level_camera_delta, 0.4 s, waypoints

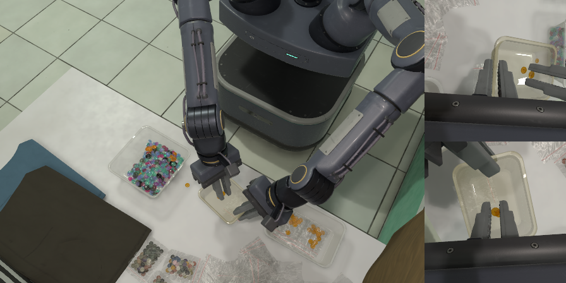R 19 865 368, 19 93 -32, -81 -4 -59, 11. L 60 878 318, -60 80 1, -63 -47 62, 7. Camera 968, -1 86 51, 100 1 0

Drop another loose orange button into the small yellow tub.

R499500500500500500517 L500500500500500500498
